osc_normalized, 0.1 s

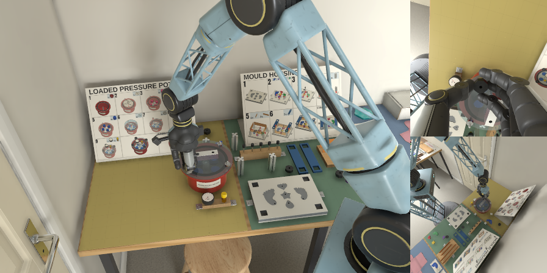R 680 -143 139, 0 0 -100, 75 -66 0, 24, tips 0 -20 174, 30 9 174, 0 27 179, -30 9 174. Camera 137 536 974, 43 -64 -64, -85 -53 -4

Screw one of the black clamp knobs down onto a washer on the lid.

[0.003, 0.004, 0.000, -0.002, 0.005, -0.319, 0.89, 0.000, 0.000, 0.000, 0.000, 0.000, 0.000, 0.000, 0.000, 0.000, 0.000, 0.000, 0.000]
